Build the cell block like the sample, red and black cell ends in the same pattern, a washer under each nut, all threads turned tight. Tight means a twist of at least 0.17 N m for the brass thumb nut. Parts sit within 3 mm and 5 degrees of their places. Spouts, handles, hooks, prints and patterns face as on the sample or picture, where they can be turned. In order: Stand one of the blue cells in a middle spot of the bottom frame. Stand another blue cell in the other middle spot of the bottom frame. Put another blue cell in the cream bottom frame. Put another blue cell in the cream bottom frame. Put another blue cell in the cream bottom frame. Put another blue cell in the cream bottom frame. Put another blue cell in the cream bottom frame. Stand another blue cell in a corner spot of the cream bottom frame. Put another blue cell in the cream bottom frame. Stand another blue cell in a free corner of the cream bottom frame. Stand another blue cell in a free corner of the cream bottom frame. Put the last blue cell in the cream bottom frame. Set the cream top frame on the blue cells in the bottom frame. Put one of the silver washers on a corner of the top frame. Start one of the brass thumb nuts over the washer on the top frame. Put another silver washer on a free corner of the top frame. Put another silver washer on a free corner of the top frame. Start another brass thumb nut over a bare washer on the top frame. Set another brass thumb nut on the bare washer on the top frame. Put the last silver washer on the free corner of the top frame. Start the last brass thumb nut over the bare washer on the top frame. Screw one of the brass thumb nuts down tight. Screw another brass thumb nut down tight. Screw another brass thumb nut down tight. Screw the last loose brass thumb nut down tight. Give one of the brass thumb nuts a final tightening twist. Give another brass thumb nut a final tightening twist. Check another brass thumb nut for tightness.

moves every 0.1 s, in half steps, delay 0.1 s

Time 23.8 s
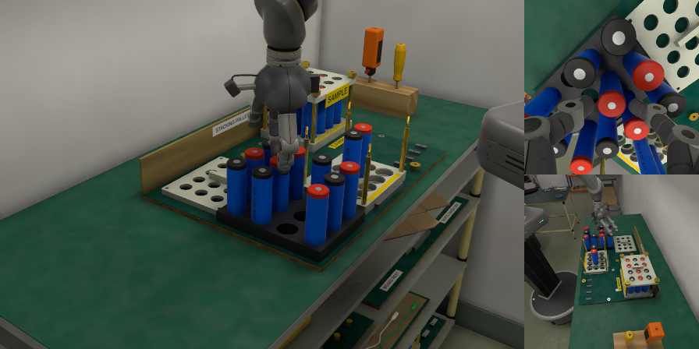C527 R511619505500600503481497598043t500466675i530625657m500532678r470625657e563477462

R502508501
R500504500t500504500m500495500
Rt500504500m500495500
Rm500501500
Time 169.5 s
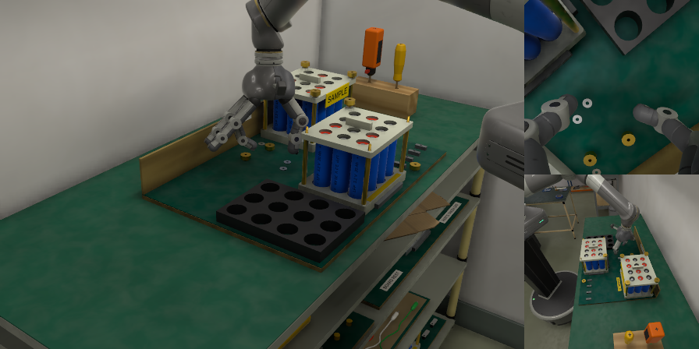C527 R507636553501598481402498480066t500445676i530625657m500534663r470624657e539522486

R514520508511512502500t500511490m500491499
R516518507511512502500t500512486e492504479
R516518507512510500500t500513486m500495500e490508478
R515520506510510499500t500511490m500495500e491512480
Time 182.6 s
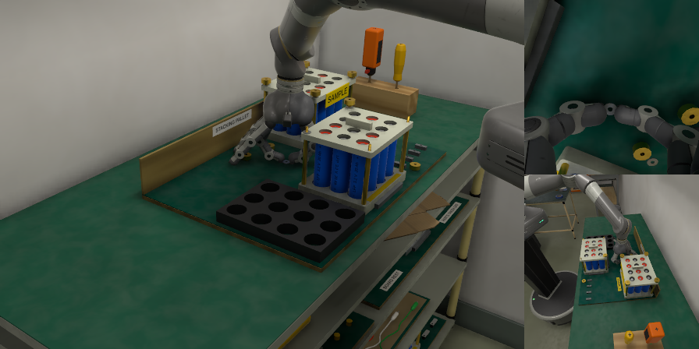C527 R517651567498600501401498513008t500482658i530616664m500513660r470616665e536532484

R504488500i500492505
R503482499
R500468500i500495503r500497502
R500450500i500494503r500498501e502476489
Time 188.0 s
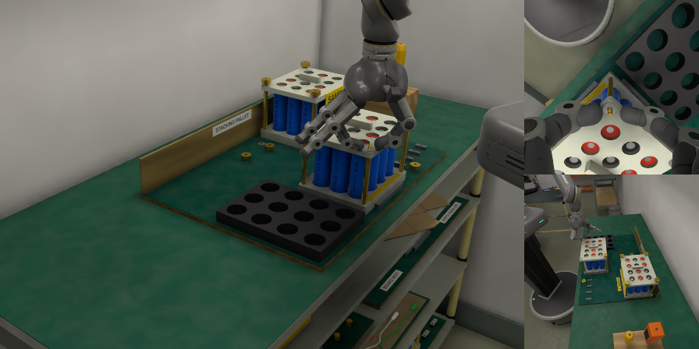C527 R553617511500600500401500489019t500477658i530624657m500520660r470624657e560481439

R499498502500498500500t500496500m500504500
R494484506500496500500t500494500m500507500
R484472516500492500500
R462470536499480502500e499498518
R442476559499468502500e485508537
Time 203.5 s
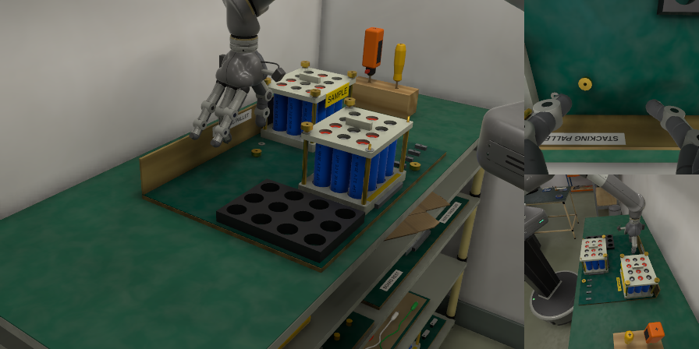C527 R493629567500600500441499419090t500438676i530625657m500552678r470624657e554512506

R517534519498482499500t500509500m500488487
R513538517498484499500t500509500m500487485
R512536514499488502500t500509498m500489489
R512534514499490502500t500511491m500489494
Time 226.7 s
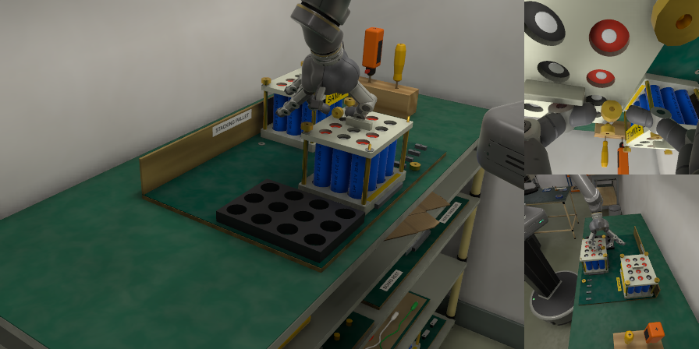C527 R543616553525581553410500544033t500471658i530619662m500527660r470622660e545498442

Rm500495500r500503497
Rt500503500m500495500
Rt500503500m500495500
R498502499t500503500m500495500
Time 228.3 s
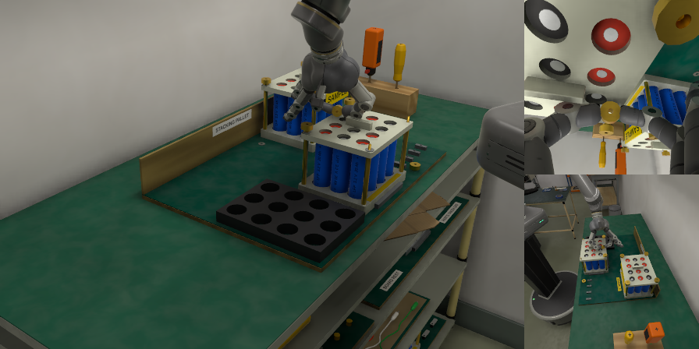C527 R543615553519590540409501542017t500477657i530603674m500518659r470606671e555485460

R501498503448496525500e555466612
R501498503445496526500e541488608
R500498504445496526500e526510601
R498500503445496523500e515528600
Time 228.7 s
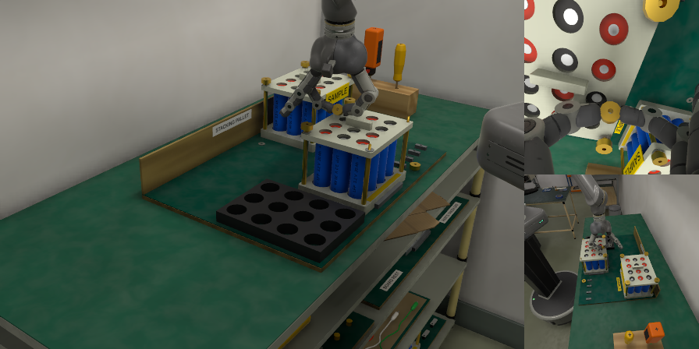C527 R542615553502600503408501539017t500477657i530608670m500518659r470604673e563482482

R498500503445496523500
R500502504443498525500e529548620
R501502505441498525500
R501502503436496525500
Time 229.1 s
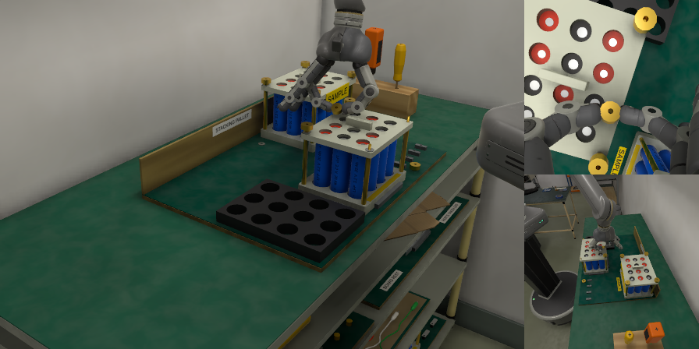C527 R542615553487592463407500536017t500477657i530608670m500518659r470604673e568492506

R501500503440496523500
R502502504449498519500
R502502501464500513500
R500506500
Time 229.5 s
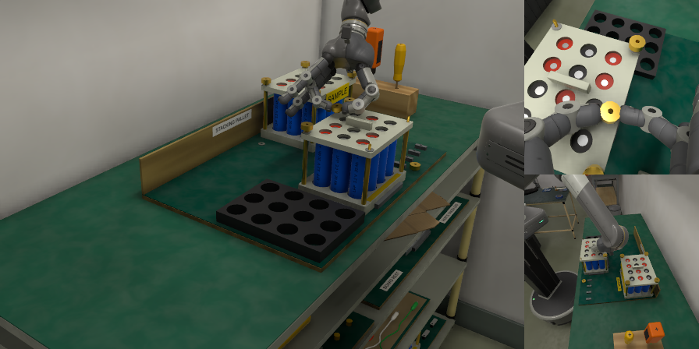C527 R542614553476568431406500533017t500477657i530608670m500518659r470603673e577507526

R498508499
R499508497
R501506498t500504498m500493497
Rt500501500m500499500
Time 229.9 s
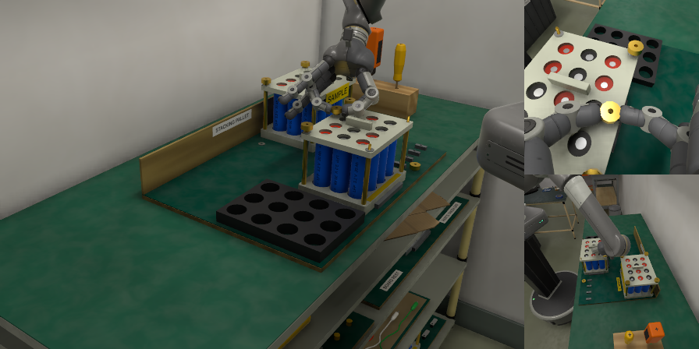C527 R541616552475565428406500533017t500477657i530608670m500518659r470603673e577509527

Rt500499500m500501500
Rt500497500m500502500
Rt500496500m500503499
R500500500t500493501i500503498m500507500r500504498
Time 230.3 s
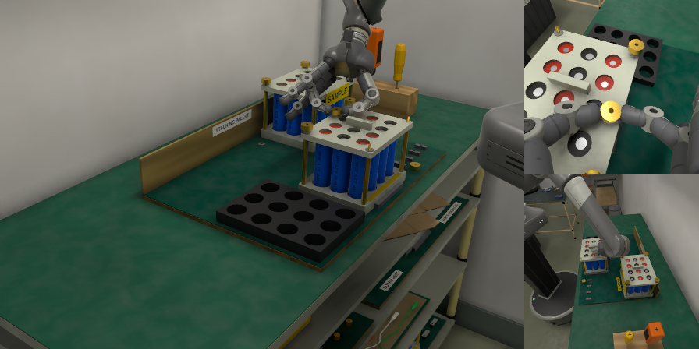C527 R541616552475565428406500533021t500475658i530608670m500520660r470603673e577509527

Rt500495500i500508494m500507500r500511492
Rt500497500i500507495
Ri500506496r500510493
Ri500511491r500512490
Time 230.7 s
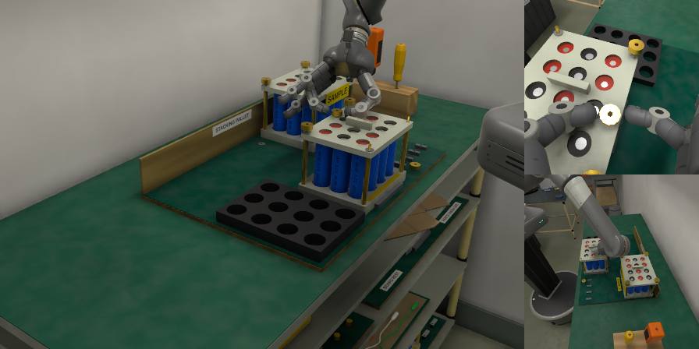C527 R541616552475565428406500533032t500470658i530612667m500526660r470611668e577509527

Rt500501500r500510492
Ri500509493
hold
Ri500504496r500505496
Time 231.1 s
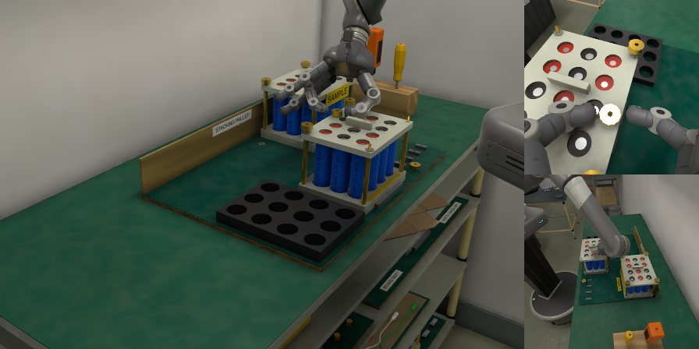C527 R541616552475565428406500533033t500471657i530622660m500527660r470621661e577509527

Rr500504496
R500500500503500499500r500503497
R501500498515498495500
R499500497529496490500e467452446
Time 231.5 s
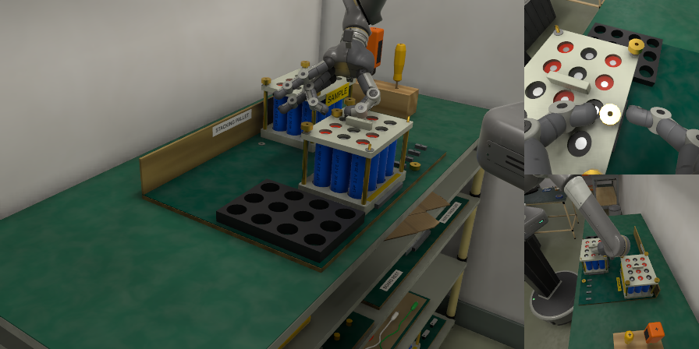C527 R542616553475566429406500533033t500471657i530625657m500527660r470624657e576507525

R499498497543494486500
R499498497551494484500
R500496500554494483500
R502496501555492482500
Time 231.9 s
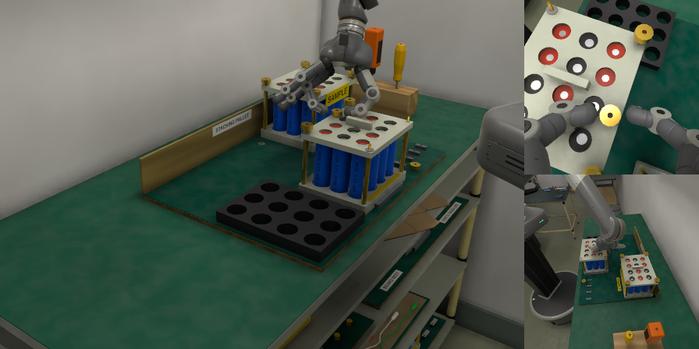C527 R542617552485588454404500529033t500471657i530625657m500527660r470625657e568493506

R500498500554492483500
R498500499552492487500e472460395
R501500498544494489500
R501500498531496491500t500505500m500495500
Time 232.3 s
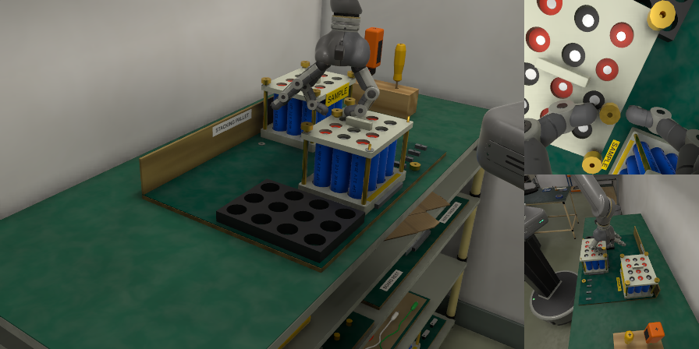C527 R542617553497599490403499524033t500471657i530625657m500527660r470625657e563484485

hold
R499502502m500495500
Rt500503500m500495500
Rm500495500
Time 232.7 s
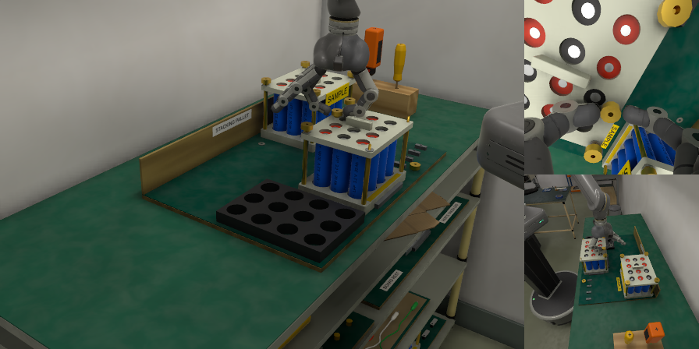C527 R542617554500600500403500523024t500475657i530625657m500522660r470625657e561483482

Rt500502500m500495500
Rt500499500m500499500
Rt500502498i500497503m500495497r500497503
Rt500504497i500493506m500492495r500493506
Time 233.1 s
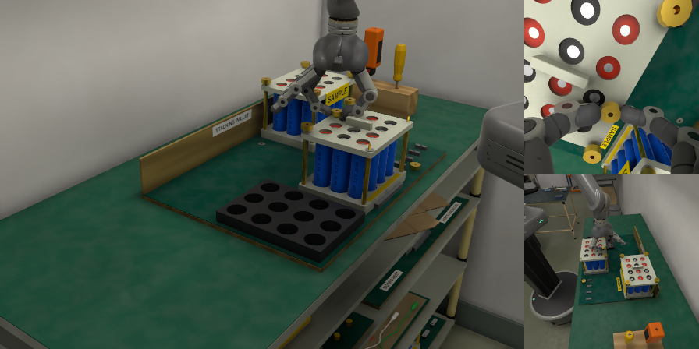C527 R542617554500600500403500523020t500476658i530625657m500519660r470624657e561483482

Rt500506497i500493506m500490494
Ri500492506r500492506
R501494498t500507498i500492506m500490496r500492506
R502478497500496500500i500492506r500492506
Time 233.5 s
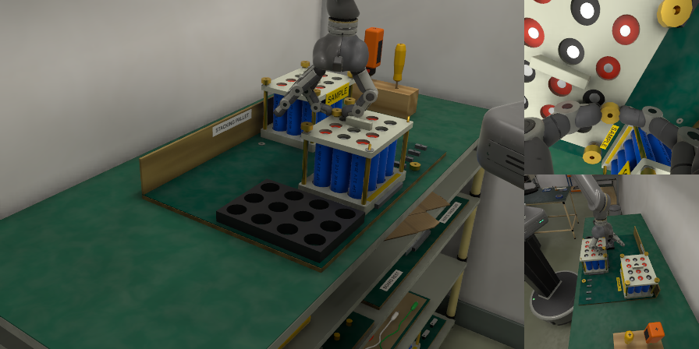C527 R542617554500600500403500523018t500477657i530617663m500518659r470617664e561483482

R503460490500484500500i500492505r500492505
R506446474500462500500i500492505m500489495r500492505
R509444457500442500500i500492505r500492505
R513456447500428500500i500492505r500492505e555450470
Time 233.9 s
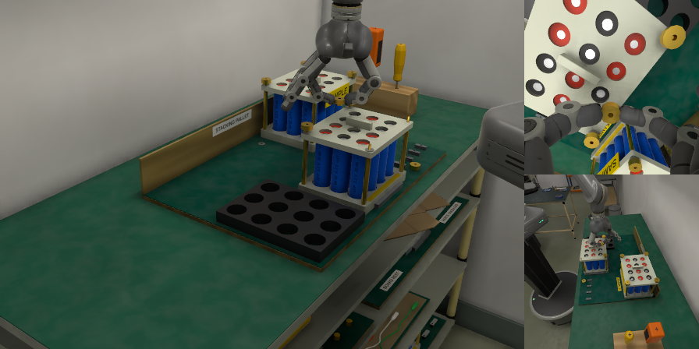C527 R543606548500600500400500496017t500478657i530606670m500518659r470606671e570474477

R514472445500422500500i500492505r500492504
R511484442501420498500
R513490443501420498500
R513496443498420499500r500496502
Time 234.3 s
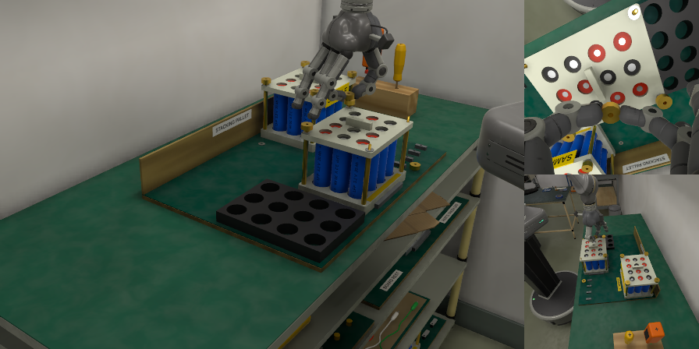C527 R546602535500600501420500440017t500478657i530599675m500518659r470598675e582465472

R512500444498420499500
R512502444498420499500e534482485
R511504442500420500500
R512508440500420500500
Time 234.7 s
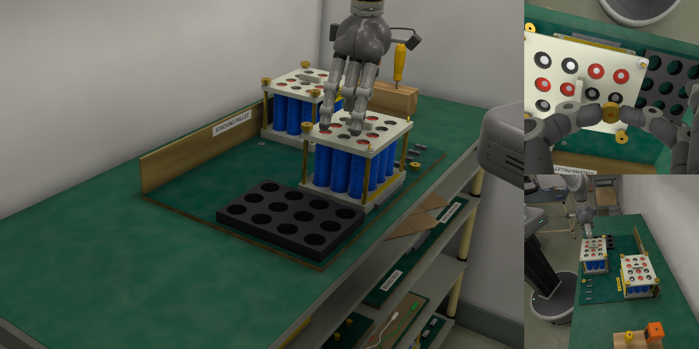C527 R549602523500600500470500405017t500478657i530598675m500518659r470595676e591461470

R514514445500422500500
R512522449498428499500
R509530457498440499500
R505530473500462500500
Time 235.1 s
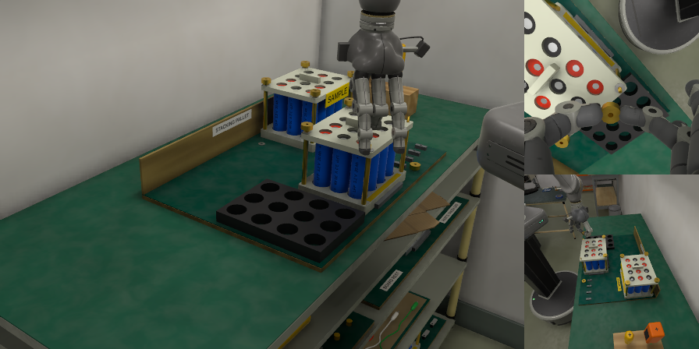C527 R551607512500600500525500403017t500478657i530598675m500518659r470595677e594459470

R503524488500484500500
R502514497
hold
hold
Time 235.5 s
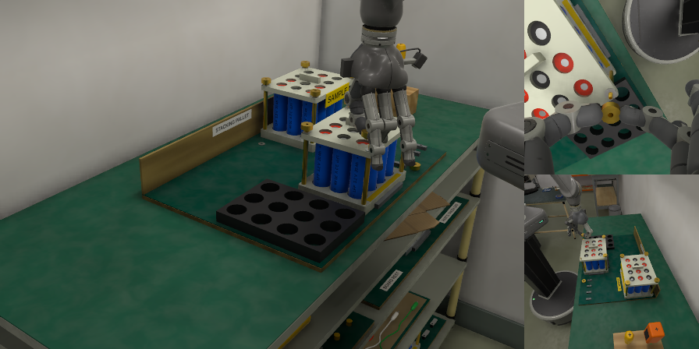C527 R552610510500600500531500405017t500478657i530598675m500518659r470595677e592460471

R500498500500500500500
hold
R502502501
R508512502
R511518504
R507518504
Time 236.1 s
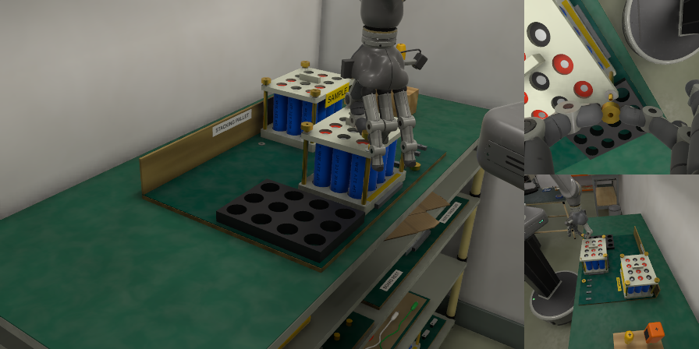C527 R553612510500600500532500405017t500478657i530598675m500518659r470595677e591461472

R503514499
R501514498e497504517
R500512500
hold
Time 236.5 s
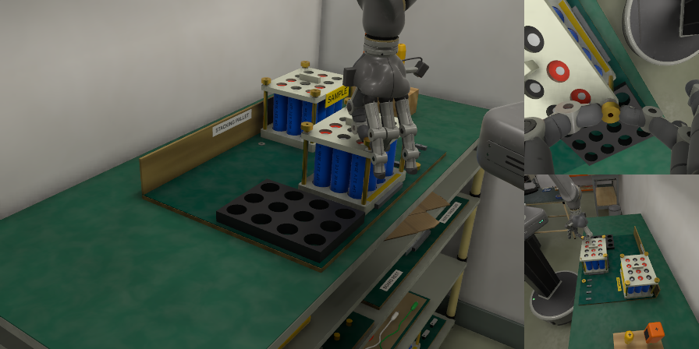C527 R553615511500600500532500405017t500478657i530598675m500518659r470595677e590462475

hold
R500500500500522500500
R500502500500550500500
R498500499500574500500
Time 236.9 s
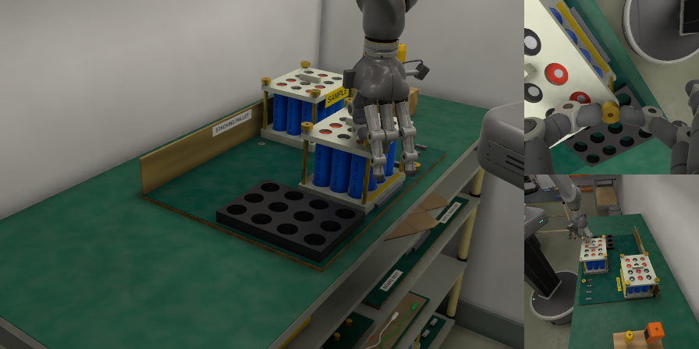C527 R553616511500600500520500402017t500477657i530598675m500518659r470595677e589462474

R498500499500592500500
R500502500500598500500
R500500500500600500500e479504473
R500500500500600500500
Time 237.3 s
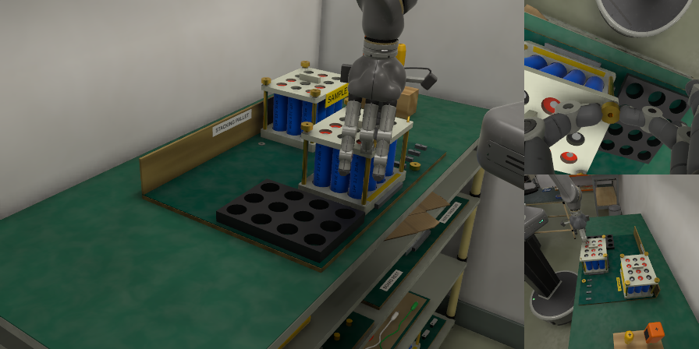C527 R553616511500600500461500408017t500477657i530598675m500518659r470595677e587463471

R500502500500600500500
R500500500500600500500
R500500500500596500500t500505498m500492497e476510470
R500502500500580500500t500502499m500497499
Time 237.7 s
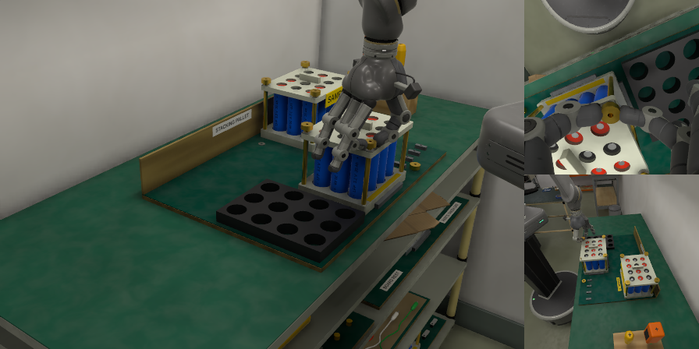C527 R553616511500600500405500469017t500477657i530598675m500518659r470595677e581464464

R500500500500558500500t500499500m500501500
R500500500500532500500t500498500m500502500
Rt500496500m500503500
Rt500495500m500504499
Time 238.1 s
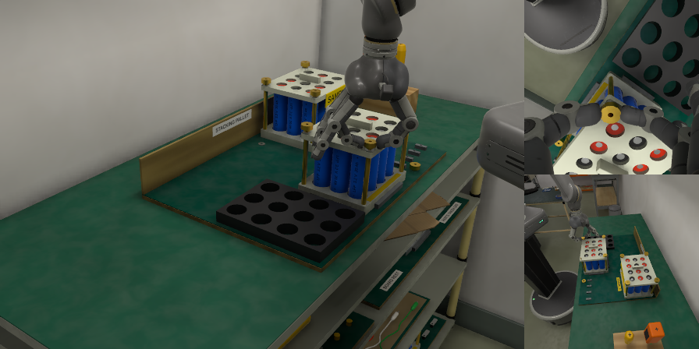C527 R553616511500600500400500507021t500476657i530598675m500520660r470595677e579465462

Rt500494501i500513492m500506500r500515492
Rt500498500i500516490r500520488
Ri500516490r500521487
R500498500t500498500i500515489m500504501r500516489
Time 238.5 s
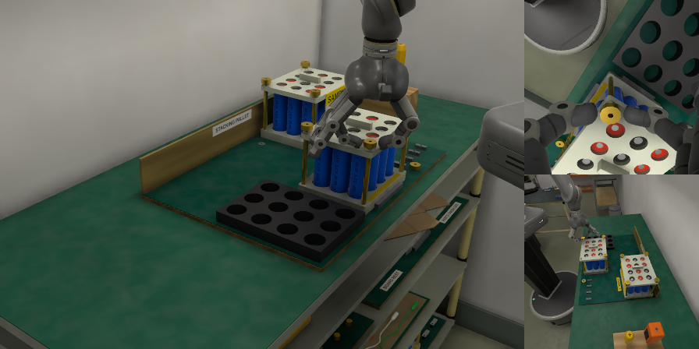C527 R553616511500600500400500506031t500471658i530610668m500525660r470609669e579465462

R500484500t500491502i500512491m500511504r500512491
R498464503t500487510m500519517
R489442514502502501500t500481518m500520517r500504497
R478432529503502499500i500501498
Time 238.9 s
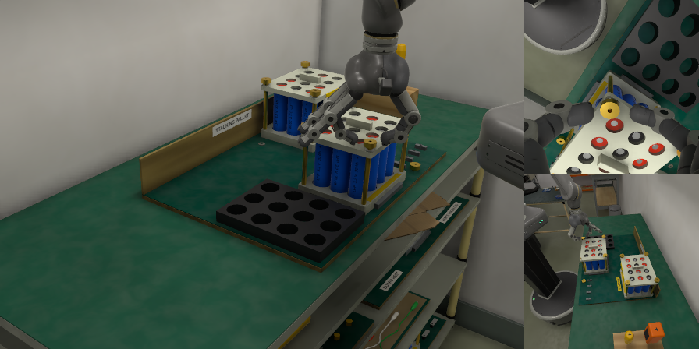C527 R552611511500600500400500506053t500463663i530623659m500540670r470623659e585462459

R462448552504504500500i500502498e497502493
R446472571506506501500i500503497
R439498580507506500500i500505496
R439516583507504500500t500501499
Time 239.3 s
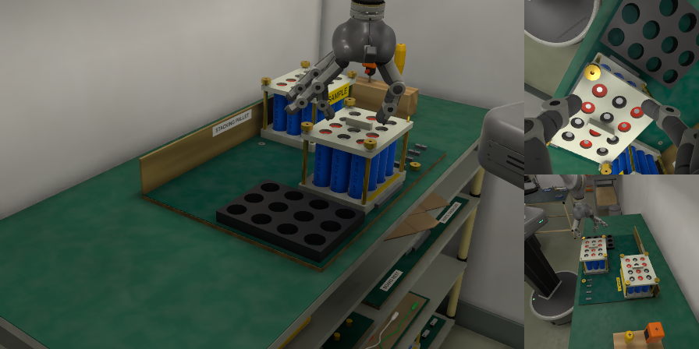C527 R543601524499600504400499510076t500449677i530621660m500549678r470624657e579465460

R443524580508504502500t500500499i500503497
R441526579508506502500e435552531
R441526579508506502500e435556531
R440528578508504502500
